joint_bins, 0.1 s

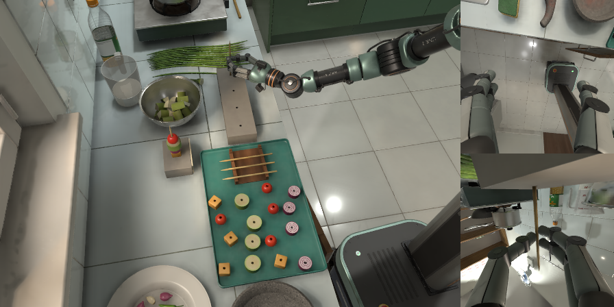R joints 0 35 67 -81 -38 33, 539 -679 117, 68 -73 1, 73 68 0, 2, tips 0 -10 146, 12 9 146, -12 9 146. L joints -21 136 122 -59 49 -61, 411 362 278, 0 0 -100, 0 -100 0, 126, tips 0 75 145, 12 -74 147, -12 -74 147. Torso joints 775. Base. Camera 768 300 1014, -12 -55 -82, -97 25 -3

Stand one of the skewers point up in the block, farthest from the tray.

129 127 125 125 128 131 0 128 128 128 128 128 128 128 128 128 128 128 128 128 128 128 255 128 128 128 128 128 128 128 128 128 128 128 128 128
